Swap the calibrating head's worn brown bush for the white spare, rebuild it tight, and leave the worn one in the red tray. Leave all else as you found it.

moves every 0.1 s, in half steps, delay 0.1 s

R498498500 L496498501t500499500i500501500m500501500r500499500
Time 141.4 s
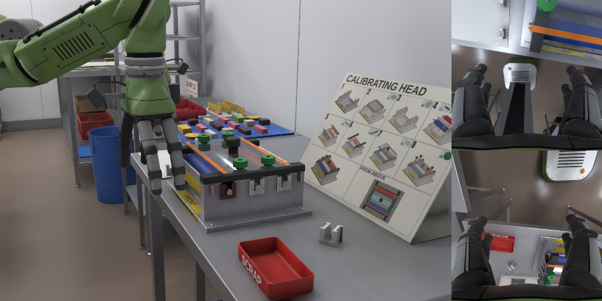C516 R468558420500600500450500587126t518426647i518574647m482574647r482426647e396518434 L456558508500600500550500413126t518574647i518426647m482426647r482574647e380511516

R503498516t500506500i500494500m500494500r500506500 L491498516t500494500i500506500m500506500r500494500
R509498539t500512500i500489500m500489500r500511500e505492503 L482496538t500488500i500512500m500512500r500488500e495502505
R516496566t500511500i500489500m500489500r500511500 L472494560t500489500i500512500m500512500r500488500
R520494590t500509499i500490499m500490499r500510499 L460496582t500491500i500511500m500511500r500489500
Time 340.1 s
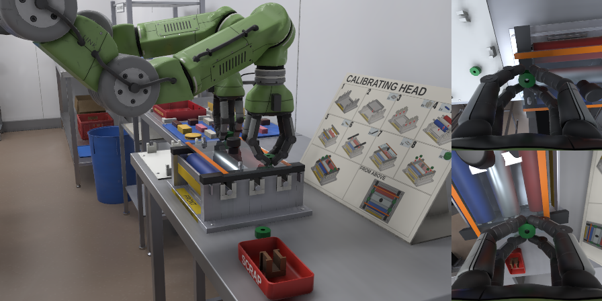C516 R519568471500600500599500510001t519492645i518509646m482509645r482492645e456525431 L499568522500600500516500401005t518511647i518490647m482490647r482511647e422507509

R498498498500564500500t500501500i500499500m500499500r500501500 L498498498500564500500t500509500i500493499m500491500r500507499
R498498498500514500500t500500499i500501500m500501500r500499500 L496498499500514500500t500510500i500492499m500490500r500507499
R498498498500456500500t500499500i500501500m500501500 L498498500500456500500i500492500m500494500e502498502
R498498498500410500500t500498500i500502500m500502500r500498500 L498498500500410500500t500501500i500496501m500499500r500502500
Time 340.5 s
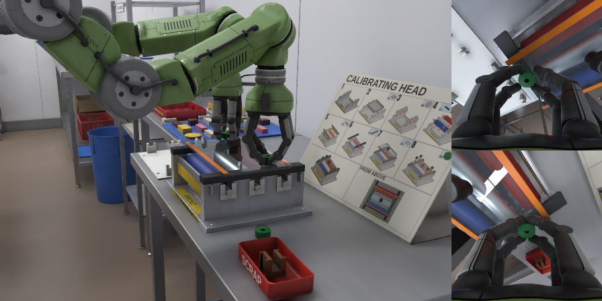C516 R519568471500600500597500478003t519491645i518510646m482510645r482491646e456526431 L498568522500600500484500401019t518519647i518484645m482482646r482517646e422505509

R498498498502390500500t500497500i500502499m500503500r500498499 L498498498500392500500t500498500i500499501
R498498498502388500500t500493500i500505499m500507500r500495499e498484498 L498498498500388500500
R498498500500388500500t500492501i500506500m500509501r500494501 L498498498500388500500
R498498500500388498500r500494501 L498498500502386500500
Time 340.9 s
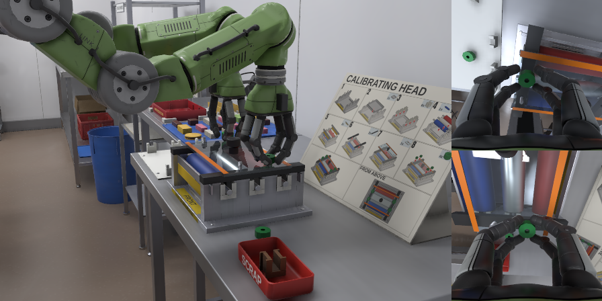C516 R519567471500600500583500556012t519486645i518514646m482514645r482487645e456524431 L498568522500600499561500421021t518518647i518481647m482482646r482518646e422508509

R498498500500386498500i500502501m500503501 L498500500502386500500
R498500498500388500500 L498500500500388500500
R498498498500388500500 L498500498500388500500
R498498498500388500500m500499500 L498498498500388500500
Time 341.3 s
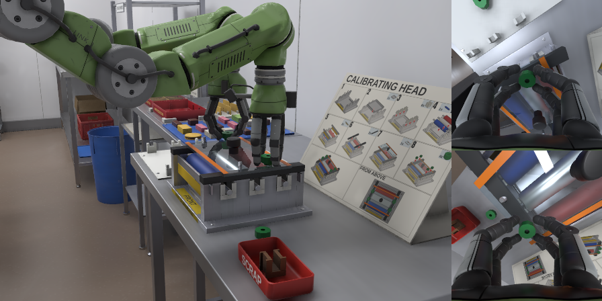C516 R519568471500600500512500599020t519482646i518518647m482519646r482483646e455522431 L498568522500600500600500495020t518518647i518482647m482482646r482518646e422511509

R498498500500388500500 L498498498500388500500
R498498500500388500500 L498498500500388500500
R498498498500386500500 L498498500500388500500
R498498498502386500500e500480498 L498500498500388500500
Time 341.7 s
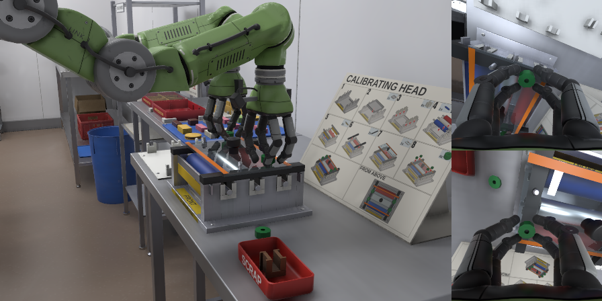C516 R519567471500600500432500574020t519482647i518518647m482518646r482482646e455519431 L498567522500600500569500572020t518518647i518482647m482482646r482518646e423515509

R498500500502388500500 L498500498500386500500
R498498500500388500500 L498498500500386500500
R498498498500388498500 L498498500500388500500
R498498498502388498500 L498498500500388500500
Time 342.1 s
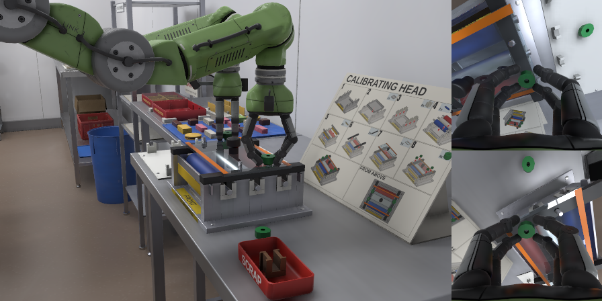C516 R519567471499600500400500497020t519482647i518518647m482518646r482482646e454516430 L498567522500600500490500599020t518518647i518482647m482482646r482518646e423518509

R498500500500388500500 L498500498500388500500
R498498500500388500500 L498500498500388500500
R498498498502386500500 L498498498498388500500
R498498498502386500500 L498498500500388500500
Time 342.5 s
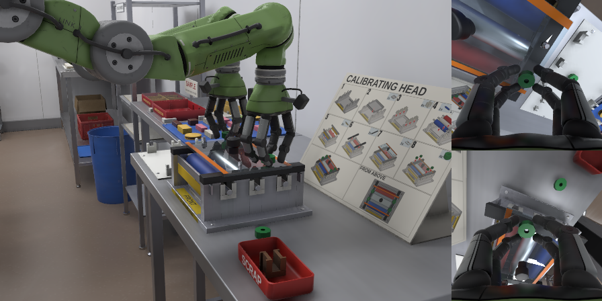C516 R519567471499600500437500422020t519482647i518518647m482518646r482482646e454513430 L498568522500600500418500558020t518518647i518482647m482482646r482518646e424521509

R498498498500388498500 L498498500500388500500
R498498500500388498500 L498498498500388500500
R498500500500388500500 L498500500500388500500
R498498498500388500500t499503500i500497500m500498500r500502500e502476500 L498498500500386500500t500497500i500503500m500502500r500499500
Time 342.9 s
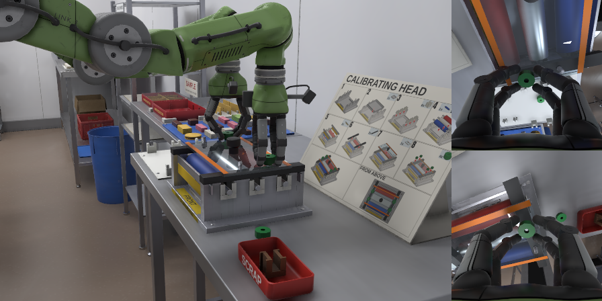C516 R519567471500600500518500402020t519482647i518518647m482518646r482482646e454510430 L498567522500600500403500476020t518518647i518482647m482482646r482518646e424523509

R498498498502388500500t499505500i500495500m500496500r500504500 L498498500500386500500t500495500i500505500m500504500r500496500
R498498498502396500500i500495500 L498498498500396500500t500495500i500505500m500504500
R498500498500434500500t500505500i500495500m500496500r500504500 L498500498500436500500t500495500i500505500m500504500r500496500
Rm500496500r500504500 L498498498500478500500i500504500m500504500r500496500
